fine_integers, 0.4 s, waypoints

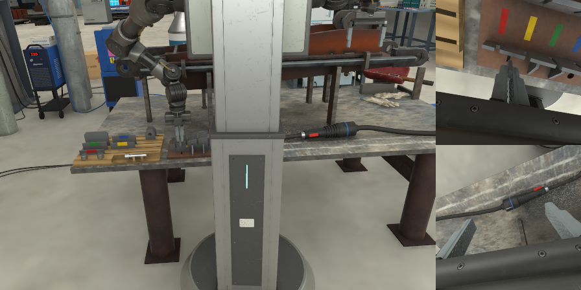R 356 -462 463, 0 0 -100, 0 100 0, 110. L 291 293 85, 0 0 -100, 13 -99 0, 5. Base. Camera -1046 3 678, 90 8 -42, 7 -100 -4
35574,-46203,46295,-4,-31411,-12,11000,29068,29250,8532,-31307,-2077,-75,508,0,0,0

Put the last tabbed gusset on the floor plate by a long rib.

35563,-46147,46329,-6,-31413,-12,11000,29427,29322,5275,-31336,-2067,-129,9,3,4,3
